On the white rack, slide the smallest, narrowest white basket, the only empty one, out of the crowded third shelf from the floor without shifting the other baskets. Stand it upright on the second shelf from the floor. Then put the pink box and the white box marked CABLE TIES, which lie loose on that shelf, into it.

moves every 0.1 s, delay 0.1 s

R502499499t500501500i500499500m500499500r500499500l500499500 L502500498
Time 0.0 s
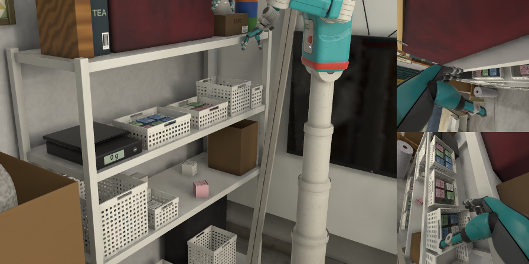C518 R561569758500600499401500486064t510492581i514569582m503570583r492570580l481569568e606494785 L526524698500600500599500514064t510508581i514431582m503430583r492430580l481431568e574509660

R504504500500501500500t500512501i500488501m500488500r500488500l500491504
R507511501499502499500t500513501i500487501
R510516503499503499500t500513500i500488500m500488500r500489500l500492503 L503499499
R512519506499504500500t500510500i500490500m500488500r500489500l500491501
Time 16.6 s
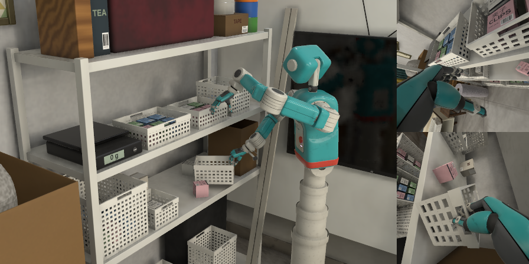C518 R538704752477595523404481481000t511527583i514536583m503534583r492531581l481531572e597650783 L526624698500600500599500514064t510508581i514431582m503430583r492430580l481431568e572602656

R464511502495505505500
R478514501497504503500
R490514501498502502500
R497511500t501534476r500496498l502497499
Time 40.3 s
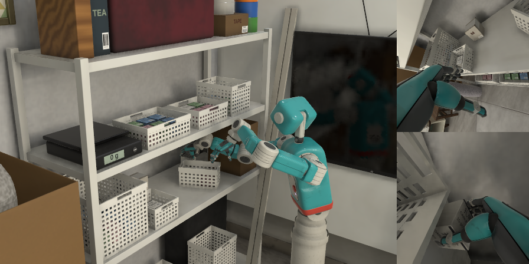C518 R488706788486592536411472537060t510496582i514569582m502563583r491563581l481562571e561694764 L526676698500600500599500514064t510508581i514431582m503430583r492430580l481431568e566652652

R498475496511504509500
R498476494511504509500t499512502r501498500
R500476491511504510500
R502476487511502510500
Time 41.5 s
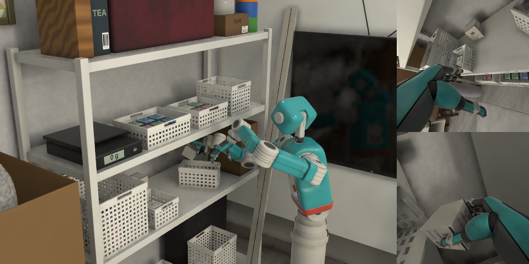C518 R495689763458577548420443520061t510495582i514568582m502562583r492563581l481562571e565701765 L526676698500600500599500514064t510508581i514431582m503430583r492430580l481431568e566652653

R505502491498496498500
R503500497
hold
R501499499
hold
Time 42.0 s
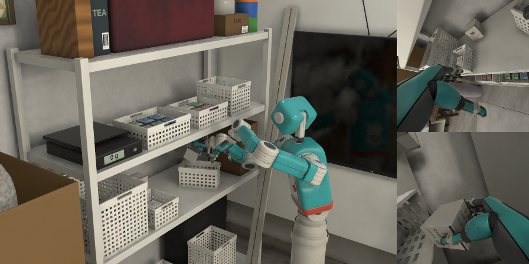C518 R496690761457579545418445518060t510496582i513569582m502563583r492563580l481562571e566701765 L526676698500600500599500514064t510508581i514431582m503430583r492430580l481431568e566652653

Rt499511502i500493502m501495500r500497500
hold
hold
hold
R500499500
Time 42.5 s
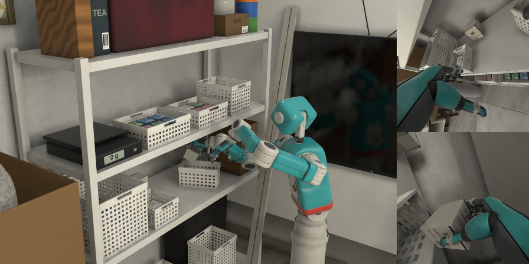C518 R496690761457579545418445518061t510495582i514569582m503563583r492563580l481562571e565701764 L526676698500600500599500514064t510508581i514431582m503430583r492430580l481431568e566652653

hold
hold
Ri500494502m500495500
hold
hold
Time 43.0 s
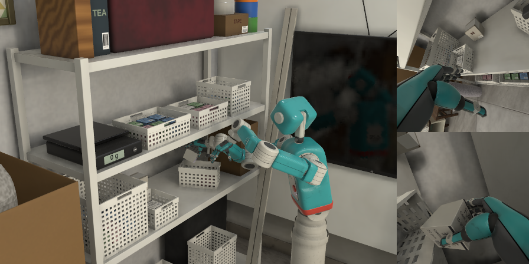C518 R496690761457579545418445518061t510495582i514569582m503563583r492563580l481562571e565701764 L526676698500600500599500514064t510508581i514431582m503430583r492430580l481431568e566652653

R501506495497498498500
R501512491494496496500
R501516490493496495500
R500518491493495495500
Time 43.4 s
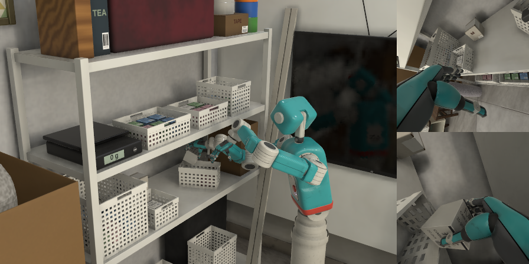C518 R496694759459582539416449518061t510495582i514569582m502563583r492563580l481562571e566703764 L526676698500600500599500514064t510508581i514431582m503430583r492430580l481431568e566652653

R499519493493495494500
R499519495494495493500
R499519500496495493500
R499519505498496493500
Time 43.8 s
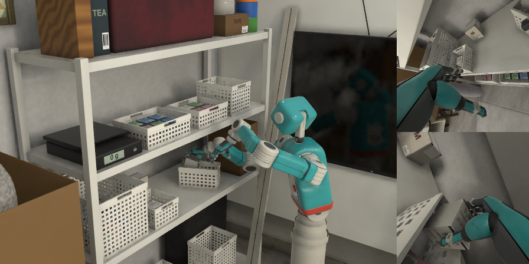C518 R495702756465589528410459516061t510495582i514569582m502563583r492563580l481562571e567705763 L526676698500600500599500514064t510508581i514431582m503430583r492430580l481431568e566652653

R499520508499497494500
R499521507499497495500
R500518504
R500514502500499499500
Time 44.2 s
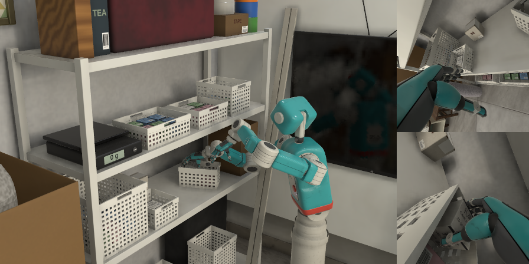C518 R494710759470592526407466513061t510495582i514569582m502563583r492563580l481562571e568705764 L526676698500600500599500514064t510508581i514431582m503430583r492430580l481431568e566652653

R501511500500500499500
R501509500t499511502i500495502
R501505500
hold
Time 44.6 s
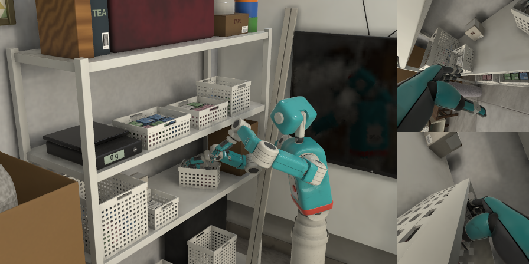C518 R494716760472593525406468513062t510495582i514569582m502563583r492563580l481562571e570707764 L526676698500600500599500514064t510508581i514431582m503430583r492430580l481431568e566652653

R502499499
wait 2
Rt500505501i500497501m500498500r500498500
Rt500499500i500501500m500499500r500499500
Rt500498499i500501500m500502500r500502500l500502499
R501498499m500503500r500503500
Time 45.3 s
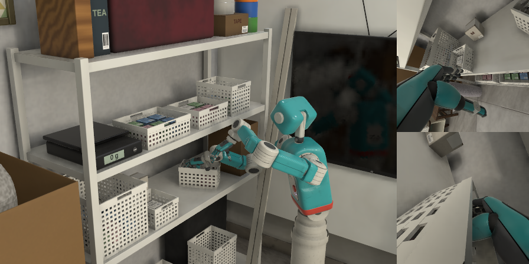C518 R494717760472593525406468513064t510493581i514570582m502563583r492563580l481562571e570707764 L526676698500600500599500514064t510508581i514431582m503430583r492430580l481431568e566652653

Ri500499500l500502499
Rm500505500r500505500l500503498
Rl500506497
hold
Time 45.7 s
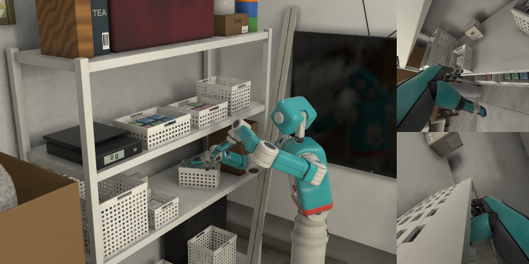C518 R494716760472593525406468513064t510493581i514569582m502568583r492568580l482565569e570707764 L526676698500600500599500514064t510508581i514431582m503430583r492430580l481431568e566652653

hold
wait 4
R502498500
R502494500
R502488499
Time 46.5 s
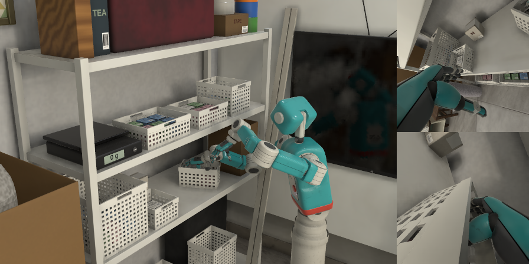C518 R494716760472593525406468513064t510493581i514569582m502569583r492570580l481570567e569707764 L526676698500600500599500514064t510508581i514431582m503430583r492430580l481431568e566652653

R501483499
R501480499l500499501
R504480496500497501500
R507482492499494501500
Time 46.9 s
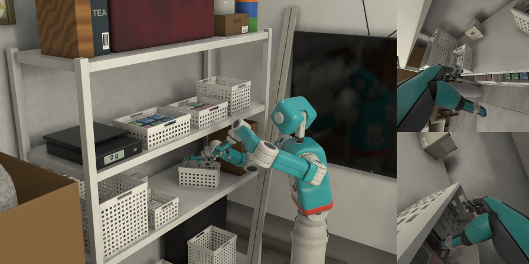C518 R494708759471593524406468511064t510493581i514569582m502569583r492570580l481569567e568704764 L526676698500600500599500514064t510508581i514431582m503430583r492430580l481431568e566652653

R510483488498490501500
R512483483496486502500
R514484480496483502500
R515486478496483503500
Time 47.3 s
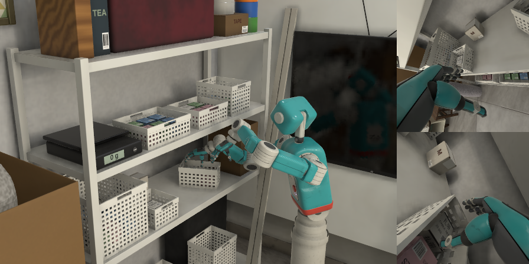C518 R498702753466593514406466495064t510493581i514569582m502569583r492570580l481569567e569704767 L526676698500600500599500514064t510508581i514431582m503430583r492430580l481431568e566652653

R514488477496484503500
R512491476496485502500
R511494474496486501500e500501500
R511496472495487502500
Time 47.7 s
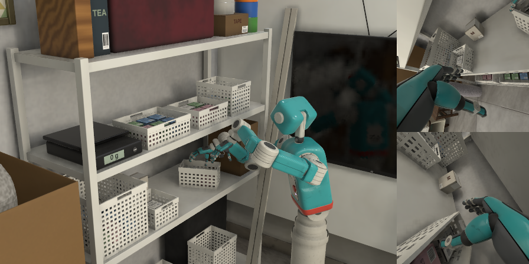C518 R503698742461592501410462477064t510493581i514569582m502569583r492570580l481569567e570704768 L526676698500600500599500514064t510508581i514431582m503430583r492430580l481431568e566652653

R513498467495486502500
R514500459495484502500
R515501456495483503500
R515502456495483503500
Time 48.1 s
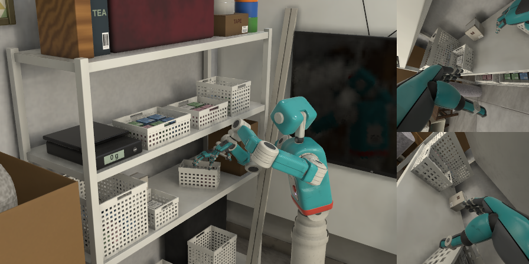C518 R508698726459590485419457461064t510493581i514569582m502569583r492570580l481569567e570707764 L526676698500600500599500514064t510508581i514431582m503430583r492430580l481431568e566652653

R513502461496486502500
R510502470497489502500
R507501481498493502500
hold
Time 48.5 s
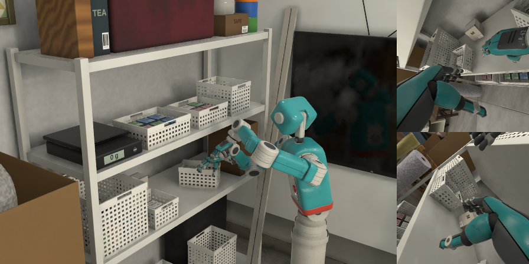C518 R512699713460588475427453450064t510493581i514569582m502569583r492570580l481569567e569710760 L526676698500600500599500514064t510508581i514431582m503430583r492430580l481431568e566652653

R502499498500499500500
hold
hold
hold
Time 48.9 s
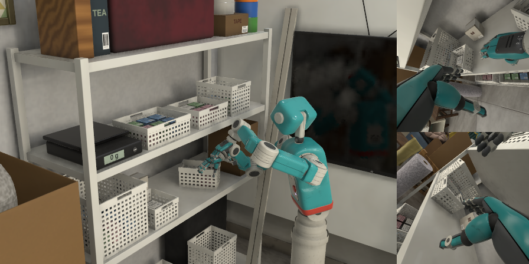C518 R512699713460588474428453449064t510493581i514569582m502569583r492570580l481569567e569710760 L526676698500600500599500514064t510508581i514431582m503430583r492430580l481431568e566652653

hold
hold
hold
hold
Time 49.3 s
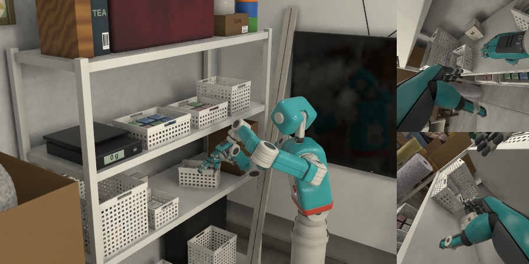C518 R512699713460588474428453449064t510493581i514569582m502569583r492570580l481569567e569710760 L526676698500600500599500514064t510508581i514431582m503430583r492430580l481431568e566652653

hold
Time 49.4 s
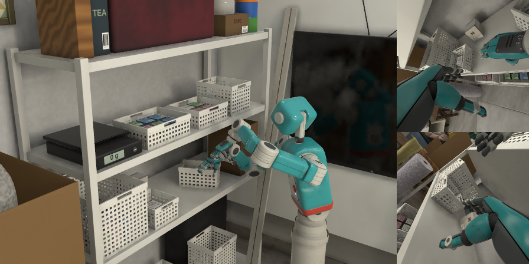C518 R512699713460588474428453449064t510493581i514569582m502569583r492570580l481569567e569710760 L526676698500600500599500514064t510508581i514431582m503430583r492430580l481431568e566652653

hold
hold
hold
hold
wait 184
done
